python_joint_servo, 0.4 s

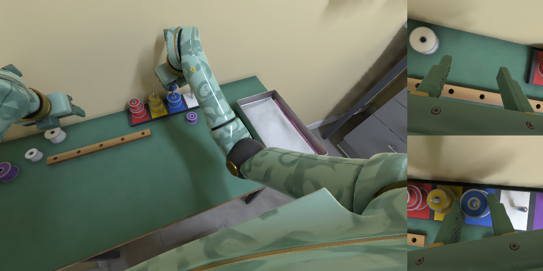R joints 45 -11 -10 87 140 116 137, 624 -88 109, 47 15 -87, 30 -95 0, 34. L joints 51 35 -39 105 71 -111 76, 584 228 119, 50 -1 -87, 0 -100 1, 63. Torso joints 302. Base. Head -20 57. Camera 146 -24 524, 51 -19 -84, -35 -94 0
right.servo_j([0.782, -0.196, -0.174, 1.516, 2.444, 2.028, 2.398])
right.gripper.move(0.034)
left.servo_j([0.890, 0.605, -0.684, 1.826, 1.235, -1.932, 1.331])
left.gripper.move(0.063)
torso.move(0.302)
base.move(0.000, 0.000, 0.000)
head.move(-0.353, 1.001)

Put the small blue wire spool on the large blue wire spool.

right.servo_j([0.774, -0.187, -0.184, 1.513, 2.466, 2.001, 2.411])
right.gripper.move(0.024)
left.servo_j([0.891, 0.605, -0.684, 1.827, 1.237, -1.934, 1.332])
head.move(-0.354, 1.001)
